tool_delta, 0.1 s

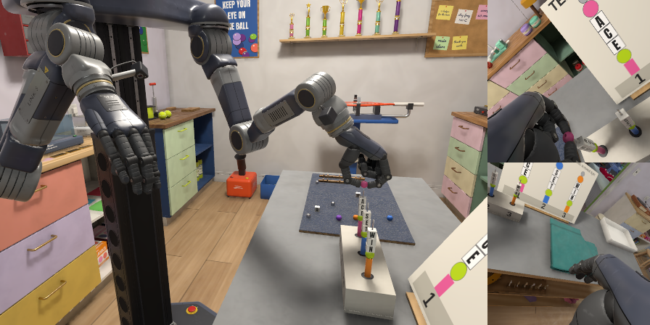R -189 163 500, 0 100 0, 75 0 -66, 96, tips 15 -12 123, 21 106 124, 4 106 125, -13 107 122, -28 104 102. L 258 248 642, 0 100 0, -97 0 25, 3, tips 17 -33 106, 18 -58 108, 6 -43 69, -10 -41 61, -22 -40 55. Base. Camera 412, 0 28 96, 100 2 0

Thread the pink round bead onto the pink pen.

R500500500500500500500 L500500504500500500498t500499499i500503499m500500500r500500500l501500501
